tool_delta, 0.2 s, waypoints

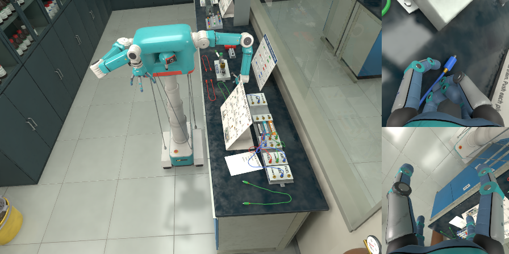R -382 936 1238, 0 100 0, 100 0 3, 126, tips 0 -73 123, 72 0 123, 0 72 123, -72 0 123. L 295 1362 1720, -8 71 70, -7 -71 70, 0, tips 0 -18 96, 21 0 123, 0 17 68, -21 0 124. Base. Camera 2226, -6 74 67, 100 8 0

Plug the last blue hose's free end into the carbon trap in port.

Rt500500500 Lt500494489i499500500m500501511r500500499
